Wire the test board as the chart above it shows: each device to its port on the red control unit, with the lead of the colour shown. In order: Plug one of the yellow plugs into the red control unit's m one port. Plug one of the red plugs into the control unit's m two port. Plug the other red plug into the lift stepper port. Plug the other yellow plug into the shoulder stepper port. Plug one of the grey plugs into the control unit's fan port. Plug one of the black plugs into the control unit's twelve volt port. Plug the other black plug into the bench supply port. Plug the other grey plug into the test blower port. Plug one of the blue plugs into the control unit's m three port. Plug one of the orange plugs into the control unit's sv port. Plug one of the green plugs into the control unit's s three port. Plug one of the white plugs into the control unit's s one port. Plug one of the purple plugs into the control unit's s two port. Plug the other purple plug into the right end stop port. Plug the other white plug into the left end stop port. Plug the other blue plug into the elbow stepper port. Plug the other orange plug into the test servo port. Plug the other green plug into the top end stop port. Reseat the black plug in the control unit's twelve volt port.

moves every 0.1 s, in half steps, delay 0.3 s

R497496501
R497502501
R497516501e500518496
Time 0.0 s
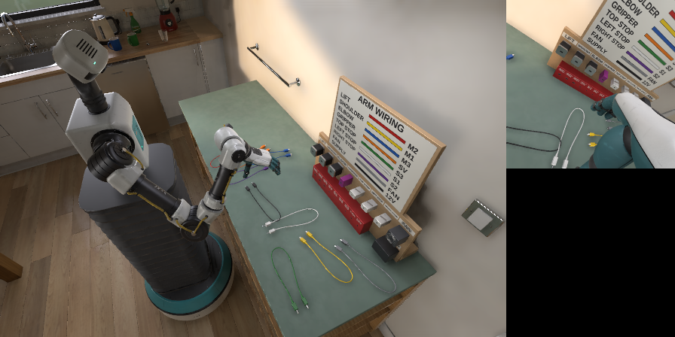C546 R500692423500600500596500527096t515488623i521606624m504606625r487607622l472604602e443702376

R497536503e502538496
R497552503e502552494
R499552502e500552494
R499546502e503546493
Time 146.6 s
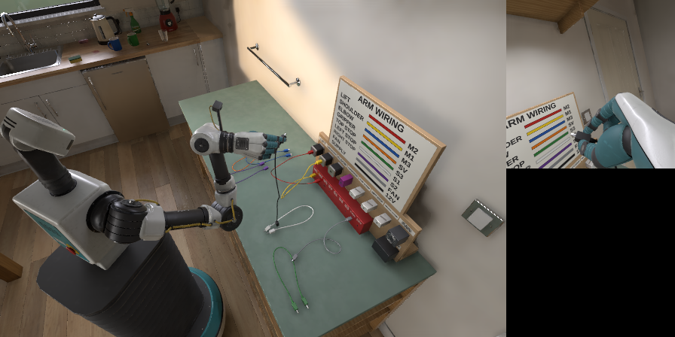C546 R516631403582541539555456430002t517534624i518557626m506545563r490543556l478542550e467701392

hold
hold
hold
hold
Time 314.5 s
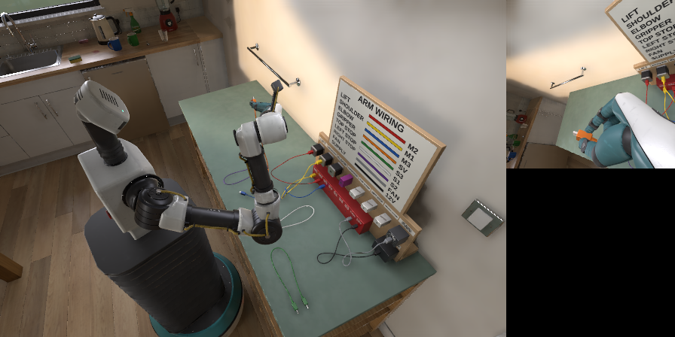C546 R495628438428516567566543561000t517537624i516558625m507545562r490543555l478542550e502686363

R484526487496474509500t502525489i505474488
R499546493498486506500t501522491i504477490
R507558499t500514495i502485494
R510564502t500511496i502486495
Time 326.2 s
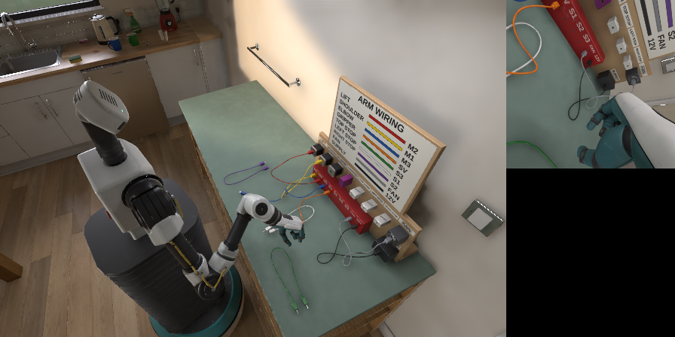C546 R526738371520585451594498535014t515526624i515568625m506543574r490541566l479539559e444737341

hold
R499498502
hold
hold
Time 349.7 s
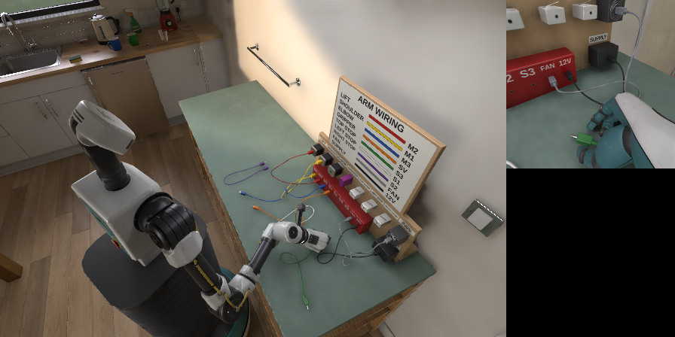C546 R559762393527581552589500454014t515526624i515567625m506544574r490540566l479539560e467734322

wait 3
R498498499t499500500i500501500
hold
Rt499500501
R497498501
Rt499504500i500496500
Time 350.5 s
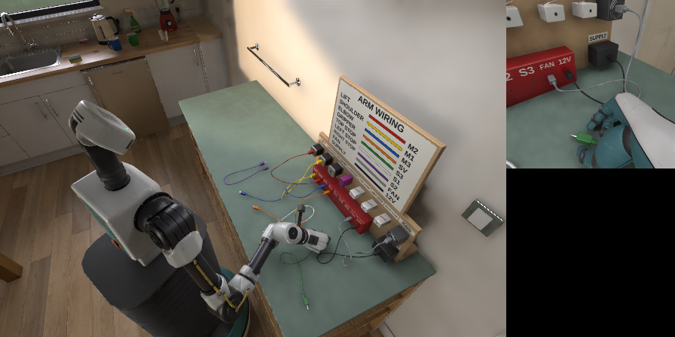C546 R558762393527581553589500454014t516526625i515568625m506544574r490540566l479539560e467734321

R499500502498498499500t499506500
Ri500496500
Rt499506499i500496500
Rt499506499i500496500
Rt499506499i501495500
Rt499504500i501495500
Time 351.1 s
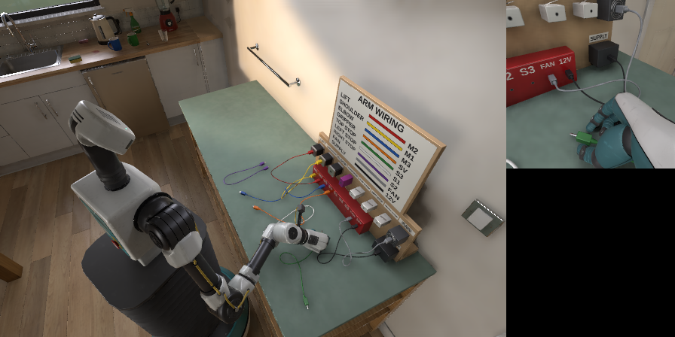C546 R558762393526581552589500455009t516530625i515564625m506543574r490540566l479539560e467734321

R497500501t499504500i501495500
Rt499505498i500494498r500500499
Rt500516494i502483493m500500497r500500497l500500498
Rt502527488i505473487l501500497
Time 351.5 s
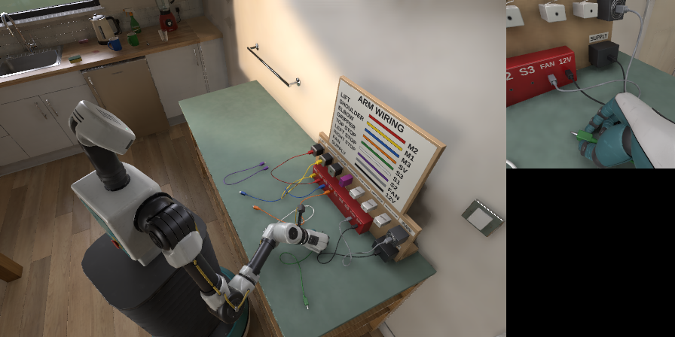C546 R558762393526581552589500455002t516535625i516560626m506543574r490540566l479539560e467734321

Rt502529486i505473486m500500497r500500497
Rt502530486i505472486m500500497r500500497l501501497
Rm500500497r500500497
Rt502528487i505472486m500500497r500500497l500500498
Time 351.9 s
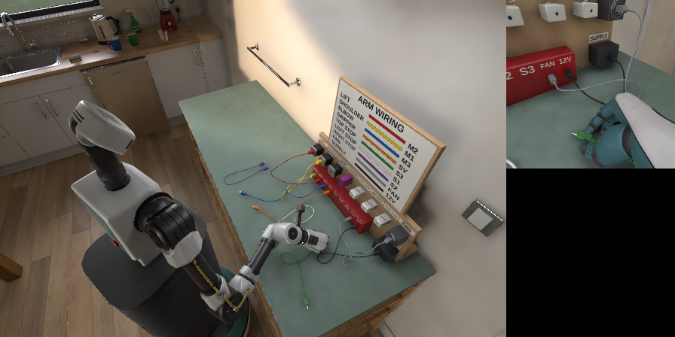C546 R558762393526581552589500455000t516536624i516558625m507544572r490540564l479539557e467734321

Rm500500497r500501497l500500498
R498494499
R497490497m500500497r500501497l500501498
R490478487t502526489i505474488m500500497l500501498
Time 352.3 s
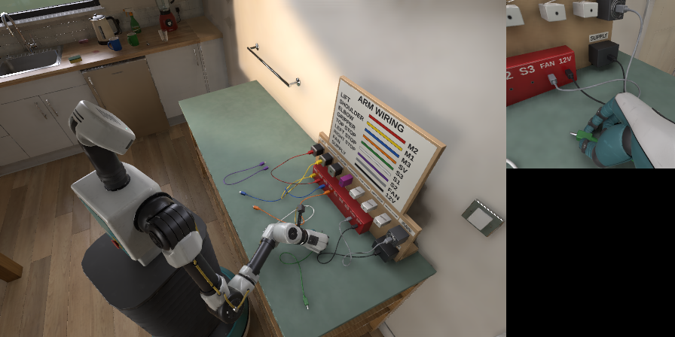C546 R558762393526581552589500455000t516537624i516558625m507544568r490540560l479540555e467734321

R484466476t501518493i503482493r500501498l500501498
R469456465t501512496i502487496m500501497r500501498l500501498
R455450462i502487495
R447440467500502500500t502514495i503485494r500502499
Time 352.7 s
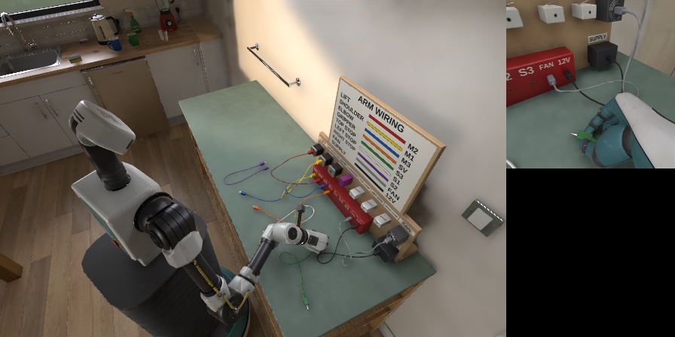C546 R557759391526581552589500455000t516537624i516558625m507544565r490541557l478541552e468732316

R443430476501504498500t502517494i503482493
R457420493502514496500t503521492i504479491
R481414509501524492500t502523490i504477489
R508414527502532490500t503526489i505474488
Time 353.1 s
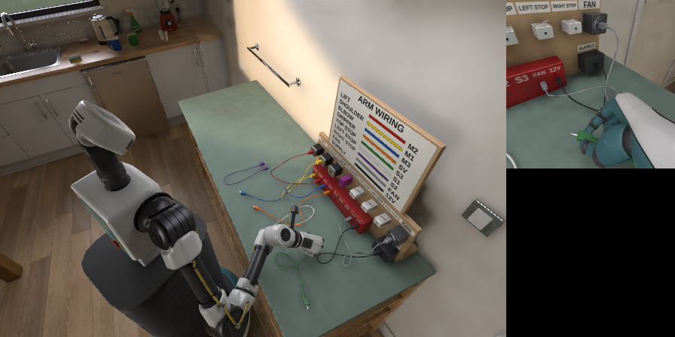C546 R548749383527581552589500454001t516536624i516559625m507545562r490543556l478542551e471722301

R526424541503538488500t504528487i503471486
R538438553504544491500
R546452565504552495500i506472486
R553474575502552501500
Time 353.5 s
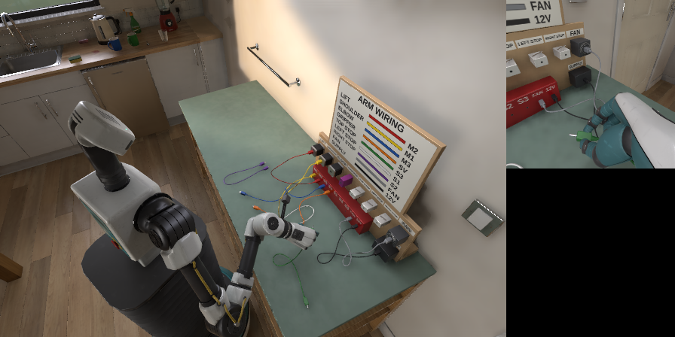C546 R546732385541578547579495439000t515537624i516558625m507545562r490543556l478542551e468734322

R558506579502548505500
R558538572501540509500t505526488i505474487
R552566563501528509500t504521491i504479490
R545580552501518509500t505524490i505476489
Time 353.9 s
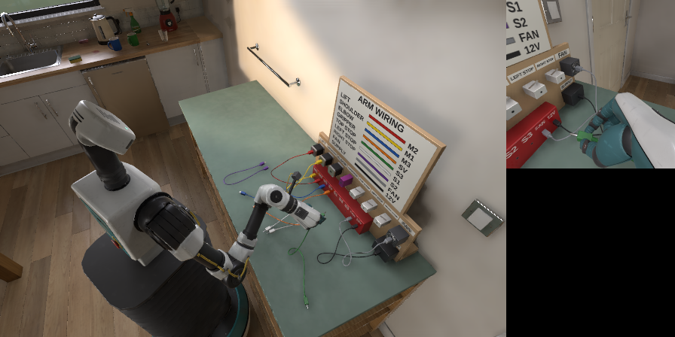C546 R557725397556577532554496416000t515537624i516558625m507545562r490543556l478542551e470736362

R541588541500512506500t504527488i504473487
R538578533500506504500t504528487i504472486
R533564525i506472486
R528546516
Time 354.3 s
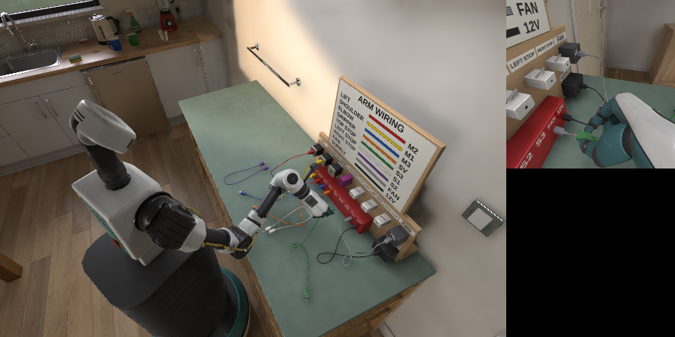C546 R569740409556580521537498407000t516537624i516558625m507545562r490543556l478542551e475729375

R518526510t504528487
R507510505
Rt504526489i505474488
Rt503518493i503482493
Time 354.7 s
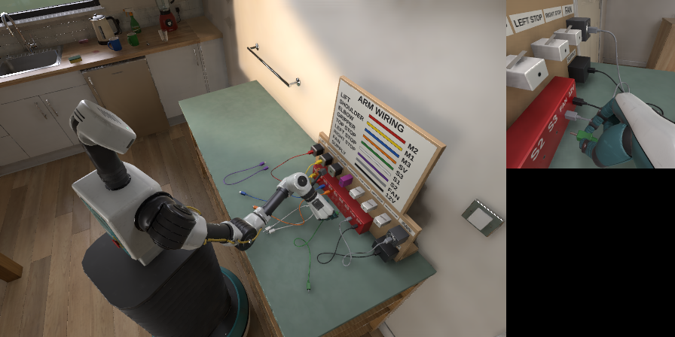C546 R577753413555581520535499406000t516537624i516558625m507545562r490543556l478542551e479726379

R498496499t502512496i502487496
hold
hold
Ri502486495
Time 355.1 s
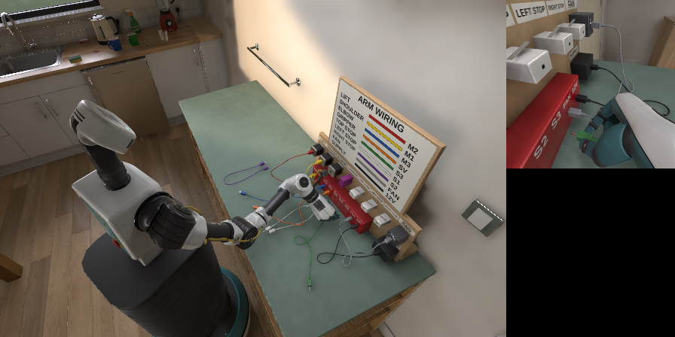C546 R577754414555581520535499406000t516537624i516559625m507545562r490543556l478542551e479726379

hold
R496494498
hold
hold
hold
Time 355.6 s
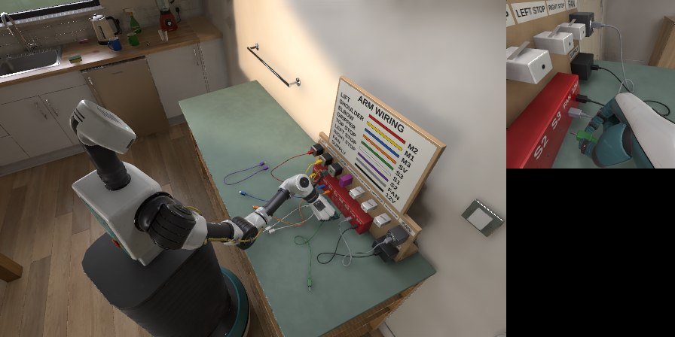C546 R577754414555581520535499406001t517536624i516559626m507545562r490543556l478542551e479726379

R505496504497500501500
R510496508495500502500
R515494511
R514496508497500501500
R511496505
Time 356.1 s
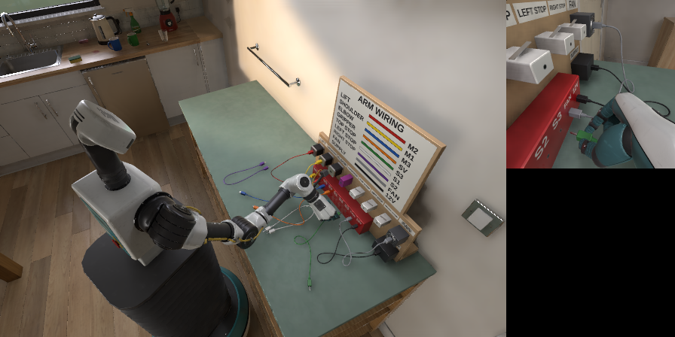C546 R578754414554582519535498406001t517536624i516559626m507545562r490543556l478542551e480724380

R507494503
R506496502
R503494503
hold
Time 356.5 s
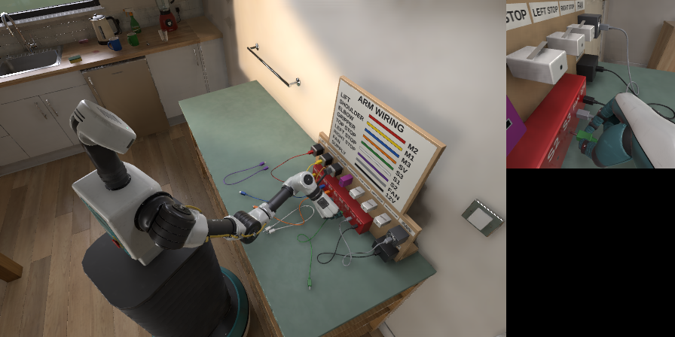C546 R581754415554583517535497406001t517536624i516559626m507545562r490543556l478542551e482721383

hold
hold
R503498503
R508498506
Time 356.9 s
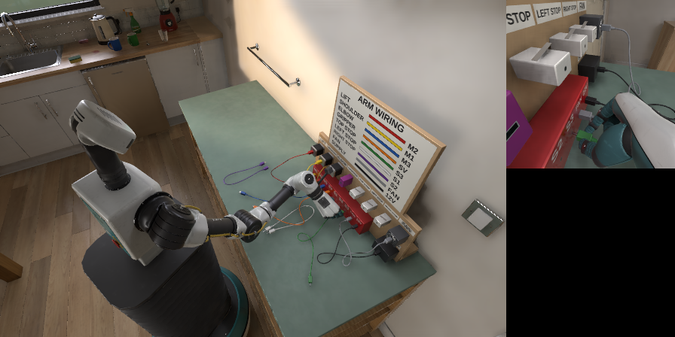C546 R582753416554582518535497406001t517536624i516559625m507545562r490543556l478542551e483721383

R512496507t501514495i502485494
R512496507t502517494i503482493
R511496509t503520493i504479491
R513496510t505522491i505476489
